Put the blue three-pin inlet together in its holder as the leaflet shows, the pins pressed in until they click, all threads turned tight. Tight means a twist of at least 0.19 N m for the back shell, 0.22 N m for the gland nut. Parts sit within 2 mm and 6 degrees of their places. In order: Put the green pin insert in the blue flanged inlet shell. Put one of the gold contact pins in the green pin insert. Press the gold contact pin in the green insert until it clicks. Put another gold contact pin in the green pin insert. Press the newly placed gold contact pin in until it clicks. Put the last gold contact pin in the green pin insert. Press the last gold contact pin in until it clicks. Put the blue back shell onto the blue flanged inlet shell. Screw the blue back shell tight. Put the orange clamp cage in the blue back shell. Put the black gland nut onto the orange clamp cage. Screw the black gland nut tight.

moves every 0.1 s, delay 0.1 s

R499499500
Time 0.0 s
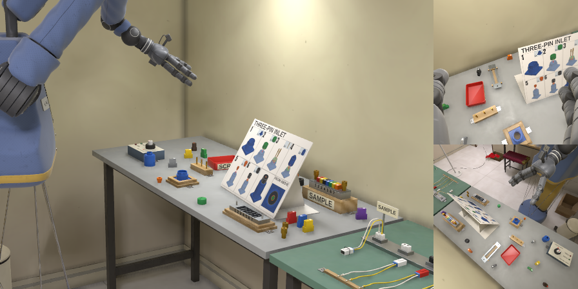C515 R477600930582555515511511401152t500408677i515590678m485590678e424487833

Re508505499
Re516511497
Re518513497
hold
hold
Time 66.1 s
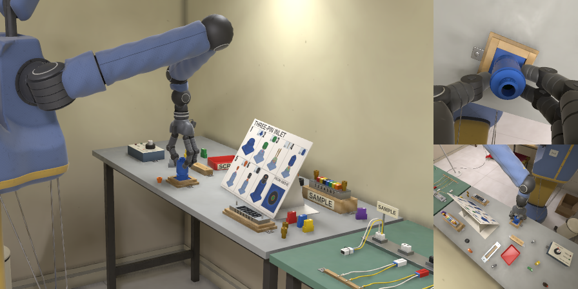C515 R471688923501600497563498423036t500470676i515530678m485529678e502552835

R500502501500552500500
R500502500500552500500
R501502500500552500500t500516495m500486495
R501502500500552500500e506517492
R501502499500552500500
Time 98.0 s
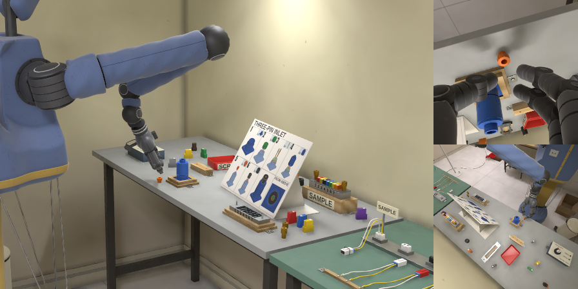C515 R447694921534588532471478593021t500478675i515523677m485521677e499560853

hold
R498499500
R500500500
R502507502
R503514504
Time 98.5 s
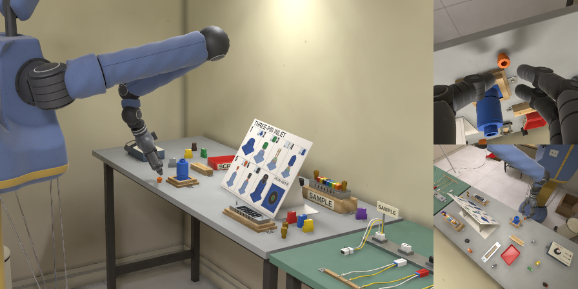C515 R447695922534588532470478593028t500474676i515524678m485524678e499562853

R502518504
R501517503
R500513502
R500509501
R500505500
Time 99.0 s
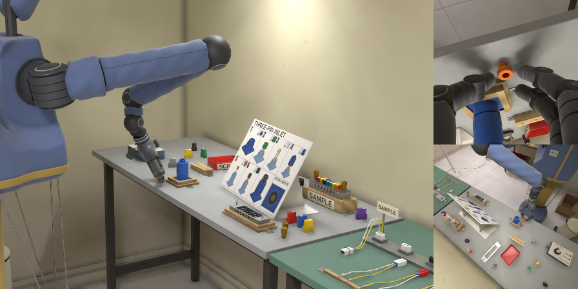C515 R448703923534589531471478593028t500474676i515524678m485524678e500569854

R499501500
Re501499497
hold
Rt500499501
Rt500503501i500497501m500496501
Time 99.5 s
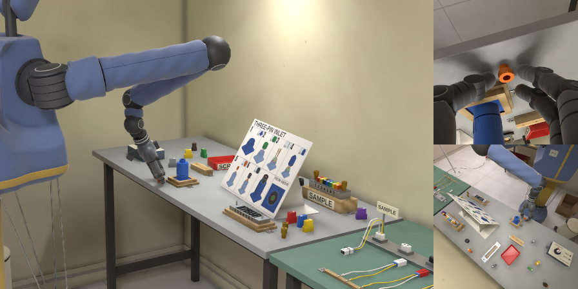C515 R448704923534588531470478593027t500475676i515524678m485524678e500569855

Rt500504500m500496500
Rt500505500i500496500m500495500
Rt500505500i500494500m500494500
Rt500504500i500494500m500495500
Rt500505500i500495500m500495500
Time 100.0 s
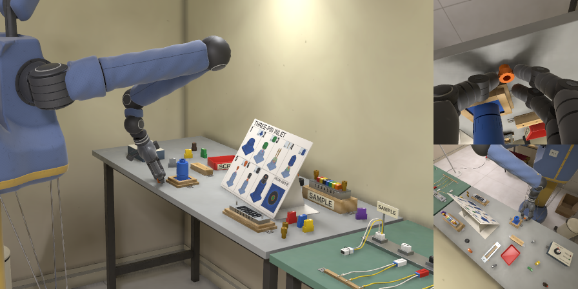C515 R448704923534588532470478593014t500481677i515518678m485517678e500569854

Rt500501500i500499500m500494500
R499497500t500499500m500495500
R499494500m500494500
R501485500m500494500
R504473500t500504499i500496499m500498499
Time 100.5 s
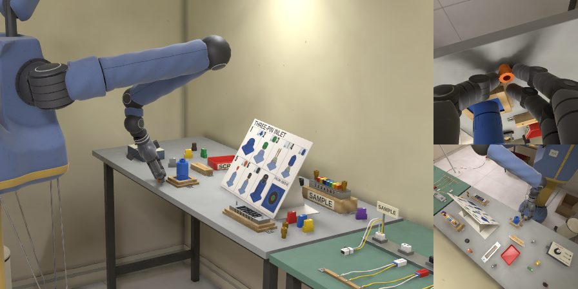C515 R449701923534588532470478593011t500480677i515518679m485510678e500567853

R510459500499499500500t500508497i500493497m500497497
R518451500498497502500t500512495i500490496m500495496e505462456
R528454500495494505500i500489496m500495497e508462439
R535462500493491507500e510475431
R537473500492489508500t500508497i500488496m500498500e511491435
